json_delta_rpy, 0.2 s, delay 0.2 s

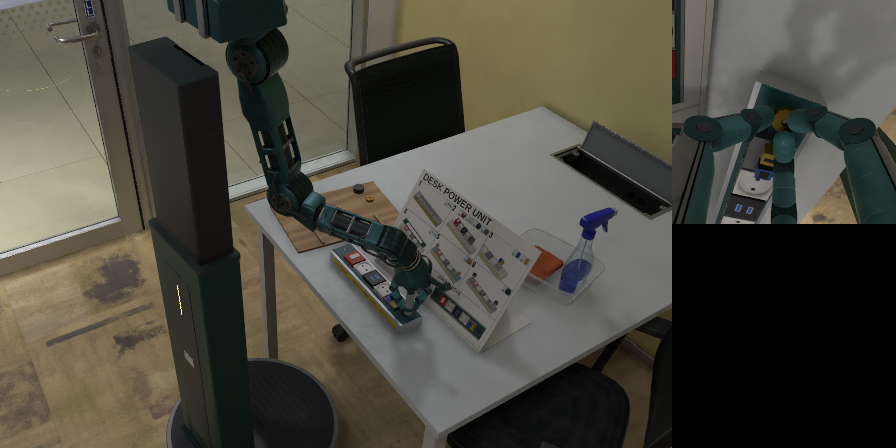R 290 -316 66, -1 0 -100, -96 27 1, 13, tips 0 -18 153, 11 6 151, -11 6 151. Base. Camera -669 -1160 1323, 51 60 -62, 78 -63 2

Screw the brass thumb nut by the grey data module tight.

{"arm": {"rotation": {"roll": -0.2, "pitch": -0.1, "yaw": 20.1}, "grip": 0.13, "index": {"index_x": 0.1, "index_y": 0.0, "index_z": 1.0}}}
